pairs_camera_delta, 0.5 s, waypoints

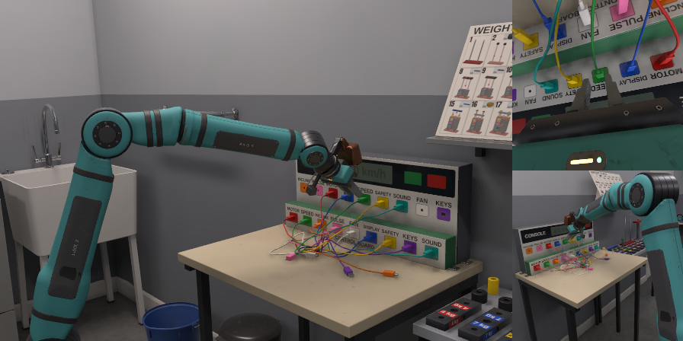R 292 66 1626, 62 56 55, -60 -12 79, 27. Camera 531, -4 -98 -18

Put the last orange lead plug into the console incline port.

position x=-39 y=+39 z=-94 rotation rx=-0.6 ry=+26.6 rz=+8.4
